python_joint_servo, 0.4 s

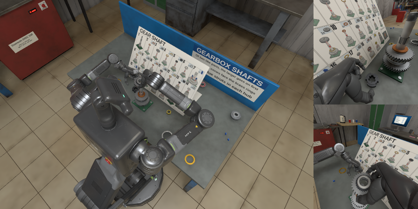R joints 84 13 -67 115 62 -75 79, 358 151 1036, -25 43 -87, 87 49 0, 50, tips 15 3 125, 15 91 126, 6 45 63, -10 43 56, -22 42 51. L joints 19 53 -7 98 95 -79 -15, 411 297 841, -31 -40 -86, -80 60 0, 44, tips 15 -7 120, 15 -87 121, 6 -43 74, -10 -40 66, -21 -39 59. Torso joints 255. Base. Camera -97 -366 1924, 38 33 -86, 65 -76 -1
right.servo_j([1.458, 0.220, -1.165, 2.012, 1.087, -1.312, 1.376])
right.gripper.move(0.050)
right.move_thumb(0.015, 0.003, 0.125)
right.move_index(0.015, 0.091, 0.126)
right.move_middle(0.006, 0.045, 0.063)
right.move_ring(-0.010, 0.043, 0.056)
right.move_little(-0.022, 0.042, 0.051)
left.servo_j([0.323, 0.931, -0.119, 1.708, 1.656, -1.382, -0.264])
left.gripper.move(0.044)
left.move_thumb(0.015, -0.007, 0.120)
left.move_index(0.015, -0.087, 0.121)
left.move_middle(0.006, -0.043, 0.074)
left.move_ring(-0.010, -0.040, 0.066)
left.move_little(-0.021, -0.039, 0.059)
torso.move(0.255)
base.move(0.000, 0.000, 0.000)

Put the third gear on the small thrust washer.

right.servo_j([1.428, 0.211, -1.192, 2.014, 1.041, -1.294, 1.387])
right.gripper.move(0.034)
right.move_thumb(0.018, 0.038, 0.121)
right.move_index(0.017, 0.058, 0.123)
right.move_ring(-0.011, 0.043, 0.055)
left.servo_j([0.323, 0.930, -0.119, 1.709, 1.656, -1.381, -0.264])
left.move_thumb(0.016, -0.007, 0.120)
left.move_ring(-0.010, -0.040, 0.065)
